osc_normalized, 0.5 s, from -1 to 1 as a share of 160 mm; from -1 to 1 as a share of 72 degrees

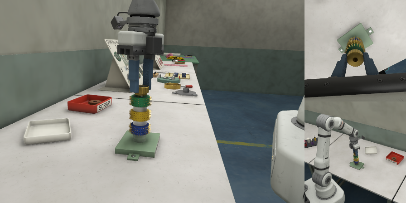R 468 147 152, 0 0 -100, -16 -99 0, 36. Camera 196 607 254, 45 -86 -25, -88 -47 4

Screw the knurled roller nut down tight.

[-0.001, -0.002, -0.001, -0.006, -0.003, -0.795, 0.99]
